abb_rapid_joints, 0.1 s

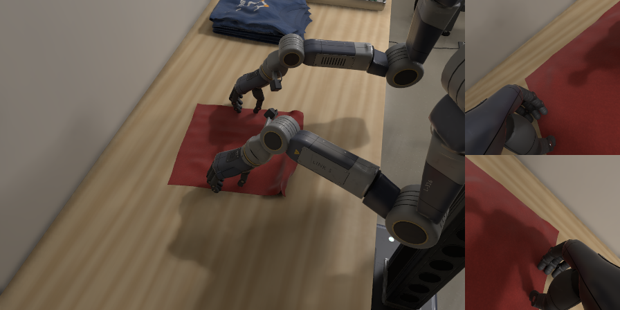R joints 28 12 -42 85 3 -57 8, 516 -140 18, 0 0 -100, 99 13 0, 35, tips 15 22 124, 21 72 125, 4 72 125, -13 73 122, -28 74 109. L joints 27 4 -44 92 -15 -61 29, 479 137 19, 0 0 -100, -99 -13 0, 36, tips 15 -22 125, 21 -72 125, 4 -73 125, -13 -73 122, -28 -75 109. Torso joints 681. Base. Camera 280 662 778, 22 -61 -76, -95 -31 -3
T_ROB_R: MoveAbsJ [28.4,11.8,-42.5,85.4,3.3,-57.2,7.6], vmax, fine, tool0;
T_ROB_R: g_MoveTo 35.4;
T_ROB_R: Set_thumb [14.9,21.7,124.1];
T_ROB_R: Set_index [21.0,72.0,125.4];
T_ROB_R: Set_middle [3.9,72.3,125.5];
T_ROB_R: Set_ring [-12.6,72.7,121.7];
T_ROB_R: Set_little [-28.0,74.4,109.2];
T_ROB_L: MoveAbsJ [26.6,3.6,-43.5,92.4,-14.6,-61.4,28.5], vmax, fine, tool0;
T_ROB_L: g_MoveTo 35.7;
T_ROB_L: Set_thumb [14.6,-21.6,124.5];
T_ROB_L: Set_index [21.2,-72.1,125.1];
T_ROB_L: Set_middle [3.9,-72.5,125.1];
T_ROB_L: Set_ring [-12.5,-72.7,121.6];
T_ROB_L: Set_little [-27.8,-74.5,109.1];
Set_torso [680.6];
Set_base [0.0,0.0,0.0];

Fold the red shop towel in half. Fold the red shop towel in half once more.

T_ROB_R: MoveAbsJ [28.3,11.8,-42.4,84.4,3.2,-56.3,7.7], vmax, fine, tool0;
T_ROB_R: g_MoveTo 35.6;
T_ROB_R: Set_thumb [15.0,21.7,124.2];
T_ROB_R: Set_middle [4.0,72.4,125.4];
T_ROB_R: Set_little [-27.9,74.6,109.2];
T_ROB_L: MoveAbsJ [26.5,3.4,-43.5,91.7,-14.8,-60.7,28.7], vmax, fine, tool0;
T_ROB_L: g_MoveTo 36.1;
T_ROB_L: Set_thumb [14.8,-21.4,124.5];
T_ROB_L: Set_index [21.1,-72.2,125.1];
T_ROB_L: Set_middle [3.9,-72.8,125.0];
T_ROB_L: Set_ring [-12.5,-72.8,121.6];
T_ROB_L: Set_little [-27.8,-74.7,109.1];
